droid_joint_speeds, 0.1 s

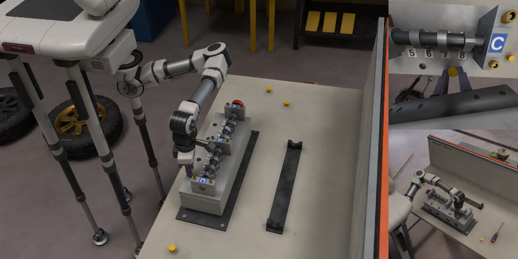R joints -20 105 85 115 74 89 69, 575 -276 966, 0 1 -100, 27 -96 -1, 22. Torso joints 615. Base. Camera 1005 -1088 1997, -32 66 -68, 93 34 -11

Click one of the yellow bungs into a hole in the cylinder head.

[0.00, -0.03, 0.05, 0.02, 0.05, -0.03, -0.01, 0.89, 0.000, 0.000, 0.000, 0.00]
